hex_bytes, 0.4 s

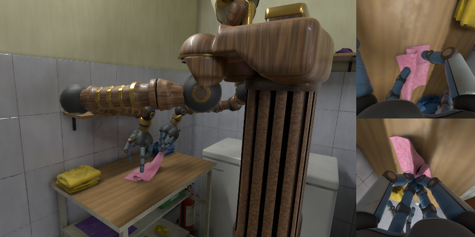R -100 434 1318, -43 90 -9, 22 1 -98, 8, tips 0 -18 179, 9 2 181, -3 10 183, -4 -4 181. L -225 439 1132, -23 97 10, -91 -18 -37, 45, tips 0 32 179, 146 0 157, 0 -32 179, -140 0 163. Base. Camera 592, 0 17 98, 100 -3 0

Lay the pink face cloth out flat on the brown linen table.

88F7EE8207C580780BFFF8008008008008008008008008008008008007D272589781A8B8492C568008008008008008008008008007EE8007EB800800800
